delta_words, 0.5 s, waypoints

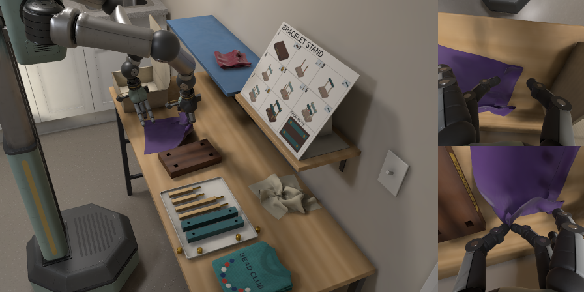R -92 1000 1470, 4 96 27, -40 -23 89, 1, tips 0 -12 145, 23 77 145, 0 7 146, -23 77 145. L -316 1048 1577, 15 99 6, -39 0 92, 46, tips 0 37 145, 23 -100 132, 0 -27 147, -23 -101 130. Base. Camera 1113, 2 61 79, 100 -3 0

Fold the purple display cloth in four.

R right 0 close 1t500507497i500500500m500491496r500500500 L right 2 down 9 away 3 tipaway 1 tipright 2 close 11t500491500i500497497m500502499r500498498 B500500500
